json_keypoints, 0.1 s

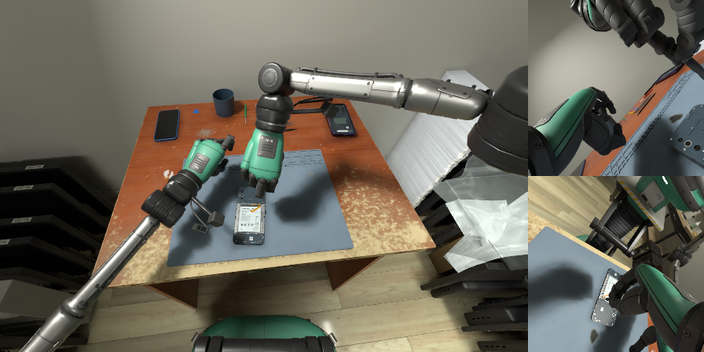R 430 -4 846, 9 10 -99, -99 15 -8, 0, tips 13 38 124, 21 48 122, 4 54 123, -9 33 67, -19 34 62. L 549 96 824, 73 -26 -63, -52 38 -76, 10, tips 17 -29 107, 18 -65 108, 6 -43 74, -10 -40 66, -21 -40 60. Base. Head 0 44. Camera 148 1 1257, 60 0 -80, 0 -100 0
{"right": {"points": [419.4, -16.2, 964.7, 440.2, -5.7, 846.6, 420.5, -2.7, 845.1], "thumb": [12.7, 38.2, 124.5], "index": [20.6, 48.1, 122.5], "middle": [4.1, 54.2, 122.8], "ring": [-8.8, 32.6, 67.2], "little": [-19.3, 34.1, 62.4]}, "left": {"points": [461.0, 127.0, 900.3, 540.6, 101.7, 812.8, 556.5, 90.0, 835.9], "thumb": [17.3, -28.9, 106.6], "index": [17.8, -65.4, 108.1], "middle": [5.9, -43.2, 73.9], "ring": [-9.7, -39.9, 65.8], "little": [-20.9, -39.5, 59.5]}, "base": [0.0, 0.0, 0.000], "head": [0.002, 0.766]}

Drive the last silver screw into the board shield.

{"right": {"points": [418.0, -15.6, 963.5, 439.6, -7.6, 845.3, 419.7, -3.3, 843.7], "thumb": [11.0, 46.1, 121.7], "index": [20.3, 46.6, 122.0], "middle": [4.7, 49.0, 120.3], "ring": [-9.0, 32.6, 66.8], "little": [-18.3, 34.2, 62.6]}, "left": {"points": [461.0, 126.6, 900.2, 540.6, 101.3, 812.7, 556.5, 89.6, 835.8], "thumb": [17.3, -28.4, 106.8], "index": [17.8, -64.7, 108.0], "middle": [5.8, -43.3, 74.1], "ring": [-9.7, -40.3, 65.1], "little": [-20.7, -39.5, 59.7]}, "base": [0.0, 0.1, 0.000], "head": [0.004, 0.766]}
